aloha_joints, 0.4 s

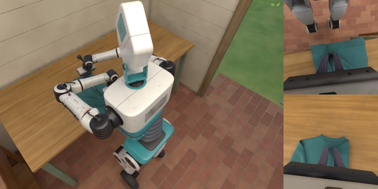R joints 82 8 -97 59 -110 59 -118, 660 -12 30, 42 11 -90, -3 -99 -14, 20. L joints 86 5 -102 106 -96 87 -79, 316 -10 26, 0 14 -99, 3 99 14, 20. Torso joints 341. Base. Camera -301 388 1053, 39 -46 -79, -74 -67 2
[1.502, 0.083, -1.777, 1.854, -1.672, 1.522, -1.383, 0.16, 1.436, 0.132, -1.694, 1.031, -1.919, 1.038, -2.064, 0.16, 0.341, 0.000, 0.000, 0.000]

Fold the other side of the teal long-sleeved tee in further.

[1.546, 0.135, -1.740, 1.913, -1.626, 1.553, -1.386, 0.16, 1.475, 0.097, -1.676, 1.017, -1.896, 1.082, -2.063, 0.16, 0.341, 0.000, 0.000, 0.000]
